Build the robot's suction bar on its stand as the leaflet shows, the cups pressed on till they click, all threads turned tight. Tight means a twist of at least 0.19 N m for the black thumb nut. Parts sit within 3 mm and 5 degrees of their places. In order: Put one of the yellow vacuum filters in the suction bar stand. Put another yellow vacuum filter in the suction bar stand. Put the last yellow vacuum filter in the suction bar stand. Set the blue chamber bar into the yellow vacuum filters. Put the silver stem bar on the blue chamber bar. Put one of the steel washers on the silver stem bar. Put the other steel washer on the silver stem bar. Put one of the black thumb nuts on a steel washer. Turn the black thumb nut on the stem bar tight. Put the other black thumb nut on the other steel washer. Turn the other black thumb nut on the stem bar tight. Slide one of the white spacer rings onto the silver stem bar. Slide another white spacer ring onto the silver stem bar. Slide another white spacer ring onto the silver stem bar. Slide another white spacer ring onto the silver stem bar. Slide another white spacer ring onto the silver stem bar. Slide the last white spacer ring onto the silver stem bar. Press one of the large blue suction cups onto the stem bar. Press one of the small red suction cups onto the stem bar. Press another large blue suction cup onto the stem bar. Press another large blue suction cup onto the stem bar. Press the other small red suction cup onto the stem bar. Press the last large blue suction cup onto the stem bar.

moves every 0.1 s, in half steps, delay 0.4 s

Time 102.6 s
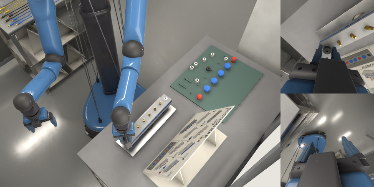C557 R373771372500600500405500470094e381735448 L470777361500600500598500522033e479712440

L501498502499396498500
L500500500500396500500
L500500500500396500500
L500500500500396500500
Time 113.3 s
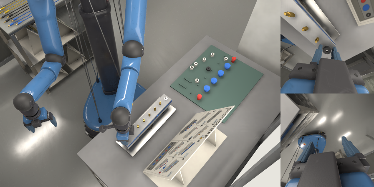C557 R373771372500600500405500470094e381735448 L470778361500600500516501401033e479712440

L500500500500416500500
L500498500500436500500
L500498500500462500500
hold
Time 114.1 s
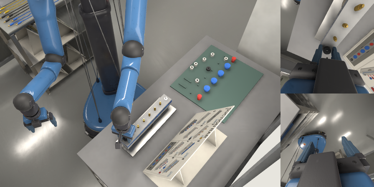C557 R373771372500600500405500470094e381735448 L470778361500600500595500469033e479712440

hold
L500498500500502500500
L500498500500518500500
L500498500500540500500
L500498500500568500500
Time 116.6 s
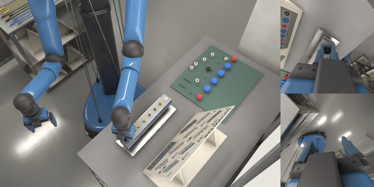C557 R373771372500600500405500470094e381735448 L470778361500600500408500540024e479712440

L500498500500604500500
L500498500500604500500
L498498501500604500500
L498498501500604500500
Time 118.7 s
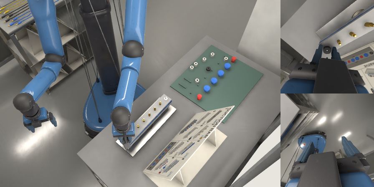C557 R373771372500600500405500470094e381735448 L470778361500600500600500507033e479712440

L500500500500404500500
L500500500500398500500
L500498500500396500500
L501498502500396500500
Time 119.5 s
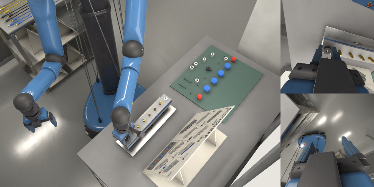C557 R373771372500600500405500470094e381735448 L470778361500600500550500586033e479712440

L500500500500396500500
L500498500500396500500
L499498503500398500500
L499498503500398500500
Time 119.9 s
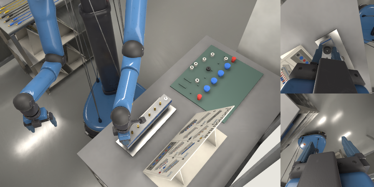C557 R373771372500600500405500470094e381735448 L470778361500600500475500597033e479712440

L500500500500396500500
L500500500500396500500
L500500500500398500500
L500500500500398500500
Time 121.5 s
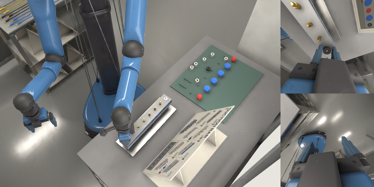C557 R373771372500600500405500470094e381735448 L470778361500600500535500406033e480712440

L500498500500450500500
L500500500500476500500
hold
hold
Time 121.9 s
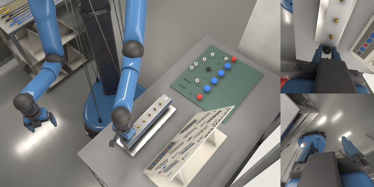C557 R373771372500600500405500470094e381735448 L470778361500600500585500447033e480712440

L499498503500502500488
hold
L500500500500500500500
hold
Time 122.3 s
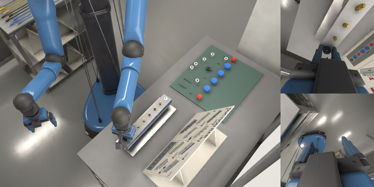C557 R373771372500600500405500470094e381735448 L470778361500600500595500469033e480712440

hold
hold
L500498500500502500500
L500498500500518500495
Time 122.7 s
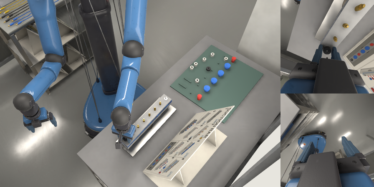C557 R373771372500600500405500470094e381735448 L470778361500600500595500469026e480712440

L500498500500540500500
L500498500500566500500
L500500500500590500500
L500500500500600500500
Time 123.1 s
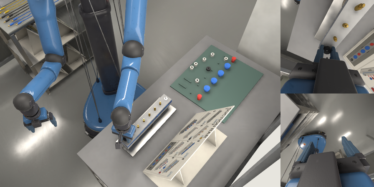C557 R373771372500600500405500470094e381735448 L470778361500600500594500466025e480712440

L500500500500602500500
L500500500500604500500
L500500500500604500500
L500500500500604500500
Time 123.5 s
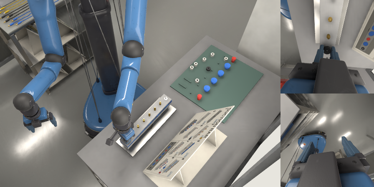C557 R373771373500600500405500470094e381735448 L470778361500600500555500416025e479712440

L500500500500602500500
L500500500500602500500
L500500500500604500500
L500500500500604500500
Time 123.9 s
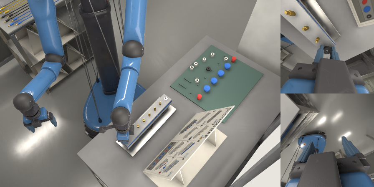C557 R373771372500600500405500470094e381735448 L470778361500600500479500402025e479712440

L500500500500604500500
L500500500500604500500
L500500500500604500500
L500500500500602500500
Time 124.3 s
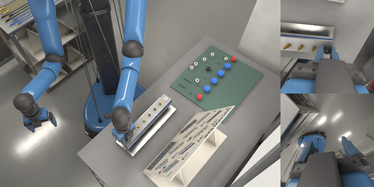C557 R373771372500600500405500470094e381735448 L470778361500600500416500445025e479712440

L500500500500602500500
L500500500500604500500
L500500500500604500500
L500500500500604500500
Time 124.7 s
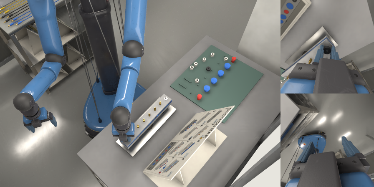C557 R373771372500600500405500470094e381735448 L470778361500600500402500520025e479712440

L500500500500604500500
L500500500500602500500
L500500500500604500500
L500500500500604500500
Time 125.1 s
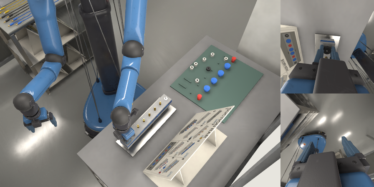C557 R373771372500600500405500470094e381735448 L470778361500600500445500584025e479712440

L500500500500602500500
L500500500500602500500
L500500500500604500500
L500500500500604500500
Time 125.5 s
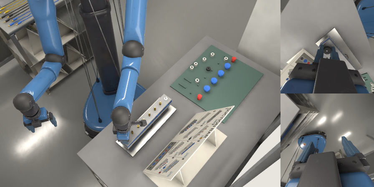C557 R373771372500600500405500470094e381735448 L470778361500600500511500599025e480712440

L500500500500602500500
L500500500500586500500
L500498500500564500500
L500498500500536500500
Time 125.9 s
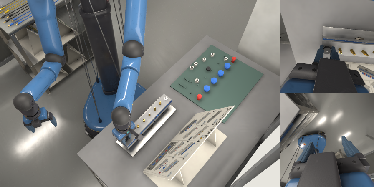C557 R373771372500600500405500470094e381735448 L470778361500600500578500563025e480712440

hold
L500498500500502500500
hold
L500498500500500500510
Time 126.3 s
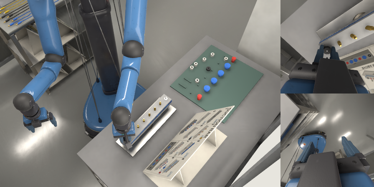C557 R373771372500600500405500470094e381735448 L470778361500600500599500510025e480712440

L500498500500500500507
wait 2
L500500500500498500500
L499500503500482500500
L499500503500460500500
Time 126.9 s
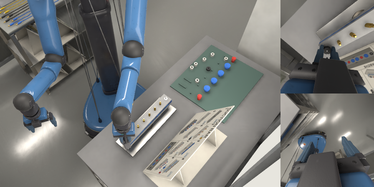C557 R373771372500600500405500470094e381735448 L470778361500600500600500508029e480712440

L500500500500434500500
L500500500500410500500
L500500500500400500500
L500500500500398500500
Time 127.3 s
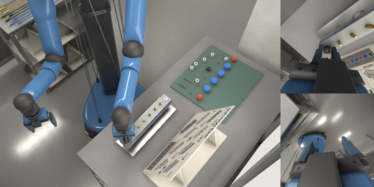C557 R373771372500600500405500470094e381735448 L470778361500600500598501517032e480712440

L500498500500396500500
L500498500502396499500
L501500502502396499500
L500500500500396500500
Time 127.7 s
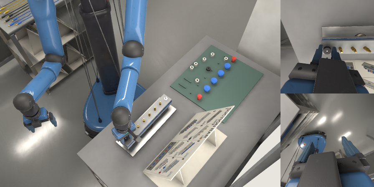C557 R373771372500600500405500470094e381735448 L470778361500600500573501568032e480712440

L501500502500398500500
L501498502500398500500
L500500500500396500500
L500500500500396500500
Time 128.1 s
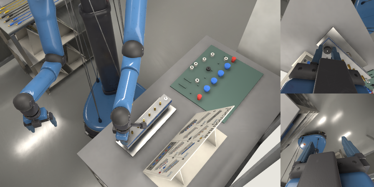C557 R373771372500600500405500470094e381735448 L470778361500600500503500600032e479712440

L500498500500398500500
L498500501500396500500
L498500501500396500500
L500500500500396500500
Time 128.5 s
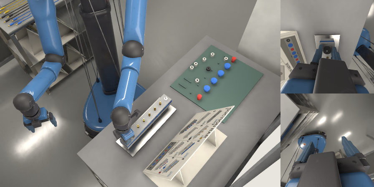C557 R373771372500600500405500470094e381735448 L470778361500600500425500566032e479712440

L501498502500398500500
L501498502500398500500
L500500500500396500500
L500500500500396500500
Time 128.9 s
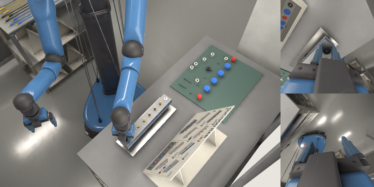C557 R373771372500600500405500470094e381735448 L470778361500600500400500493032e479712440

L500500500500396500500
L500500500500398500500
L500498500500398500500
L500498500500396500500
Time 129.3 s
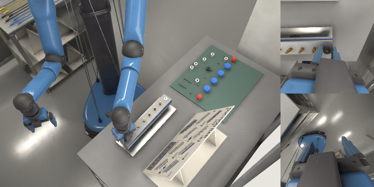C557 R373771372500600500405500470094e381735448 L470778361500600500434500425032e479712440

L500500500500396500500
L500500500500396500500
L501500502500396500500
L501500502499398498500
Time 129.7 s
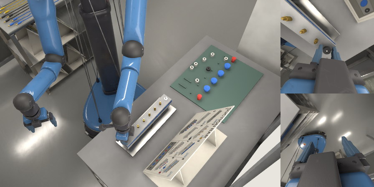C557 R373771372500600500405500470094e381735448 L470778361500600501506501400032e479711439

L498500501499416498500
L498498501500438500500
L500498500500464500500
L500500500500486500500
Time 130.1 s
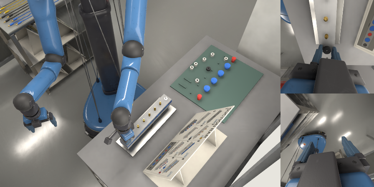C557 R373771372500600500405500470094e381735448 L470778361499600500568501427032e480712440

L500500500
hold
L500498500500500500468
hold
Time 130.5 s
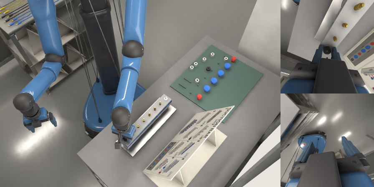C557 R373771372500600500405500470094e381735448 L470778361500600500595500469032e479712440

hold
hold
hold
hold
L500500500500502500500
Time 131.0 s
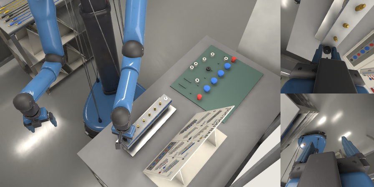C557 R373771372500600500405500470094e381735448 L470778361500600500595500469032e479712440

L500500500500518500500
L500500500500540500500
L500500500500568500500
L500500500500590500500
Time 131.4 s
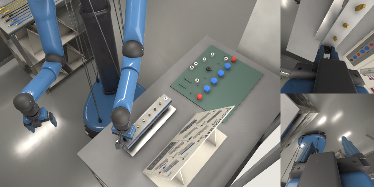C557 R373771372500600500405500470094e381735448 L470778361500600500595500469023e479712440

L500500500500602500500
L500500500500604500500
L500500500500604500500
L500500500501604502500
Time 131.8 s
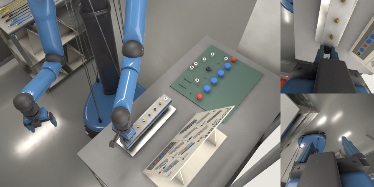C557 R373771372500600500405500470094e381735448 L470778361500600500570500428023e479712440

L500500500501604502500
L500500500500604500500
L500500500500604500500
L500500500500604500500
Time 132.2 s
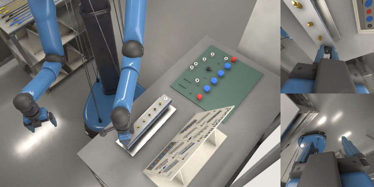C557 R373771373500600500405500470094e381735448 L470778361500600500508500400023e479712440

L500500500500604500500
L500500500500604500500
L500500500500604500500
L500500500500604500500
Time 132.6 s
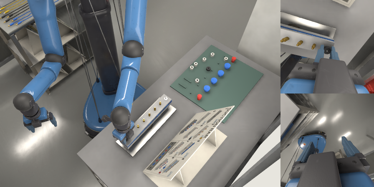C557 R373771372500600500405500470094e381735448 L470778361500600500428500431023e479712440

L500500500502606499500
L499500498500606500500
L499500498500604500500
L499500498500604500500
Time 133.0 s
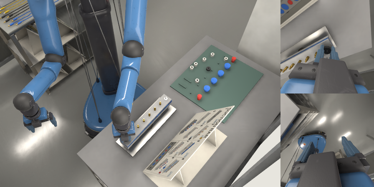C557 R373771372500600500405500470094e381735448 L470778361500600500400500493023e479712440

L499500498500604500500
L499500498500604500500
L499500498500604500500
L500500500500604500500
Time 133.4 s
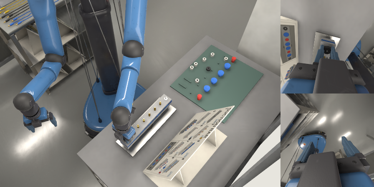C557 R373771373500600500405500470094e381735448 L470778361500600500425500566023e479712440

L500500500500604500500
L498500501500604500500
L498500501500590500500
L498500501500574500500
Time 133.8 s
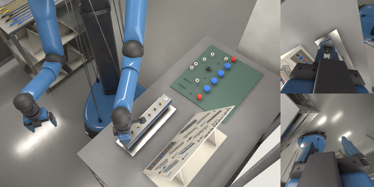C557 R373771373500600500405500470094e381735448 L470778361500600500504500600023e480712440

L498500501500564500500
L500500500500560500500
L500500500500542500500
hold
